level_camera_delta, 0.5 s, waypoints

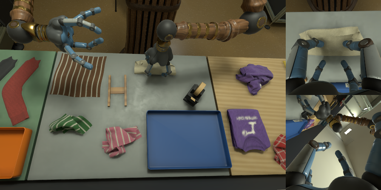R -142 471 431, 100 0 0, 0 -100 1, 25, tips 0 -23 179, 139 0 161, 0 22 179, -139 0 161. L 130 752 476, 0 100 0, 71 0 71, 90, tips 0 55 179, 54 0 178, 0 -55 179, -55 0 179. Base. Camera 800, 6 93 37, 100 -7 0

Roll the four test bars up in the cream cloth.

R500500500500500500499i501500499m500499500r499500499 L499528500500500500501t500500500i500500500m500500500r500500500 B500500500
